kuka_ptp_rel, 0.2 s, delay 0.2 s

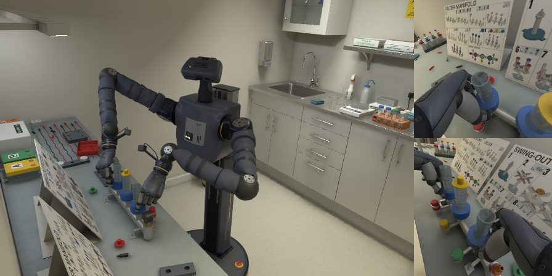R joints 132 37 -146 117 -100 12 -107, 508 -90 104, -13 38 -91, 94 33 1, 33, tips 15 15 124, 14 81 125, 6 45 63, -10 43 56, -22 42 51. L joints 68 39 -67 119 37 -95 109, 559 115 104, 23 -34 -91, -83 -55 0, 33, tips 13 -14 124, 14 -79 125, 7 -45 63, -10 -43 56, -22 -42 51. Torso joints 636. Base. Camera 1217 929 793, -73 -57 -38, -63 78 4

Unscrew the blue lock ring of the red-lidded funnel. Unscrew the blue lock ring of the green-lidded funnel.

R: PTP_REL {A1 -3.78, A2 3.88, A3 6.56, A4 2.80, A5 -13.74, A6 9.22, A7 15.46}
R: GRIP(41.8)
R: SET_thumb({thumb_x -0.6, thumb_y -4.5, thumb_z 0.0})
R: SET_index({index_x -0.5, index_y 4.0, index_z 0.0})
R: SET_middle({middle_x 0.0, middle_y -0.5, middle_z 2.5})
R: SET_ring({ring_x 0.1, ring_y -1.1, ring_z 1.6})
L: PTP_REL {A1 -0.28, A2 2.70, A3 0.75, A4 0.18, A5 2.52, A6 6.08, A7 -6.10}
L: GRIP(41.4)
L: SET_thumb({thumb_x 0.6, thumb_y 3.9, thumb_z 0.0})
L: SET_index({index_x 0.5, index_y -4.1, index_z 0.0})
L: SET_middle({middle_x 0.0, middle_y 0.5, middle_z 2.6})
L: SET_ring({ring_x 0.1, ring_y 1.1, ring_z 1.6})
SET_torso({t1 -1.0})
